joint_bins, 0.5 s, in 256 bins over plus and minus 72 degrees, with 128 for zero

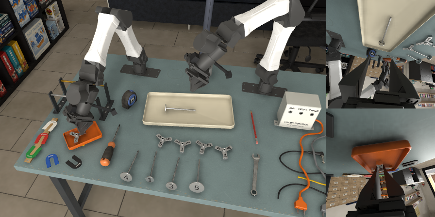R joints -6 23 103 21 109 28, 512 -382 28, 48 -38 -79, 63 77 2, 14. L joints 49 -6 111 37 73 -19, 268 5 144, 17 -63 -76, 96 28 -2, 55. Camera 1097 144 855, -67 -22 -71, -27 96 -3

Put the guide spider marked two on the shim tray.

128 128 127 131 129 129 115 128 128 128 128 128 128 187
